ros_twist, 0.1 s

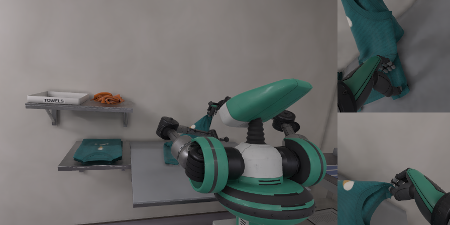R 761 -134 1102, 46 0 -89, 89 1 46, 0, tips 20 45 122, 23 61 127, 3 55 125, -13 50 122, -27 52 109. L 568 -41 844, 1 -1 -100, -100 1 -1, 58, tips 15 -10 124, 21 -83 125, 4 -84 125, -13 -84 122, -26 -82 111. Base. Camera -484 488 1354, 95 -23 -19, -22 -97 9

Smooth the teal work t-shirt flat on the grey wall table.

right_twist: {linear: {x: 0.000, y: 0.000, z: 0.000}, angular: {x: 0.00, y: 0.00, z: 0.00}}
right_gripper: {position: 0.000}
right_thumb: {thumb_x: 0.000, thumb_y: 0.000, thumb_z: 0.000}
right_index: {index_x: 0.000, index_y: 0.000, index_z: 0.000}
right_middle: {middle_x: 0.000, middle_y: 0.000, middle_z: 0.000}
right_ring: {ring_x: 0.000, ring_y: 0.000, ring_z: 0.000}
right_little: {little_x: 0.000, little_y: 0.000, little_z: 0.000}
left_twist: {linear: {x: -0.004, y: 0.001, z: -0.015}, angular: {x: 0.00, y: 0.00, z: 0.00}}
left_gripper: {position: 0.058}
left_thumb: {thumb_x: 0.000, thumb_y: 0.000, thumb_z: 0.000}
left_index: {index_x: 0.000, index_y: 0.000, index_z: 0.000}
left_middle: {middle_x: 0.000, middle_y: 0.000, middle_z: 0.000}
left_ring: {ring_x: 0.000, ring_y: 0.000, ring_z: 0.000}
left_little: {little_x: 0.000, little_y: 0.000, little_z: 0.000}
cmd_vel: {linear: {x: 0.000, y: 0.000}, angular: {z: 0.00}}
